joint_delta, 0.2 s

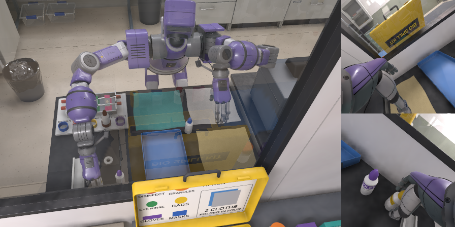R joints -24 132 35 65 126 -32 -5, 691 -405 54, 3 0 -100, 100 9 3, 56, tips 15 11 125, 23 83 125, 6 82 125, -10 40 66. L joints 149 36 -77 105 79 -97 67, 546 88 262, 0 0 -100, -100 0 0, 96, tips 15 12 123, 21 -106 124, 4 -106 125, -13 -107 122. Torso joints 237. Base. Camera 1295 -255 1169, -63 14 -76, 16 99 5

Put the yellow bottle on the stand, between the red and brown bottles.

R500500500500500500500501t500500500i500500500m500500500r500500500
